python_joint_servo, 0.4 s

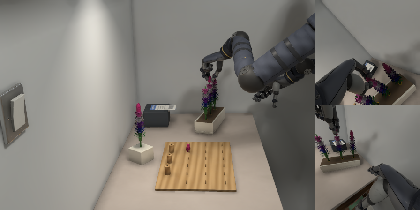R joints -33 18 -24 135 -29 -60 85, 335 -147 104, 34 37 -86, 78 -63 3, 96, tips 15 -12 123, 21 106 124, 4 106 125, -13 107 122, -28 104 102. L joints 50 9 -66 98 9 -82 59, 557 -71 218, 19 -5 -98, -96 20 -20, 6, tips 15 -36 124, 24 -56 125, 6 -57 125, -10 -42 56, -22 -42 51. Torso joints 773. Camera 115 1602 652, 36 -88 -30, -93 -37 -5
right.servo_j([-0.579, 0.311, -0.421, 2.361, -0.515, -1.051, 1.481])
right.gripper.move(0.096)
right.move_thumb(0.015, -0.012, 0.123)
right.move_index(0.021, 0.106, 0.124)
right.move_middle(0.004, 0.106, 0.125)
right.move_ring(-0.013, 0.107, 0.122)
right.move_little(-0.028, 0.104, 0.102)
left.servo_j([0.871, 0.158, -1.158, 1.710, 0.165, -1.430, 1.023])
left.gripper.move(0.006)
left.move_thumb(0.015, -0.036, 0.124)
left.move_index(0.024, -0.056, 0.125)
left.move_middle(0.006, -0.057, 0.125)
left.move_ring(-0.010, -0.042, 0.056)
left.move_little(-0.022, -0.042, 0.051)
torso.move(0.773)

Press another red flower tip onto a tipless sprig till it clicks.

right.servo_j([-0.578, 0.310, -0.421, 2.360, -0.513, -1.051, 1.480])
left.servo_j([0.865, 0.158, -1.162, 1.705, 0.159, -1.423, 1.025])
left.gripper.move(0.000)
left.move_thumb(0.016, -0.054, 0.117)
left.move_index(0.022, -0.047, 0.122)
left.move_middle(0.006, -0.049, 0.121)
left.move_ring(-0.010, -0.043, 0.056)
left.move_little(-0.021, -0.041, 0.052)
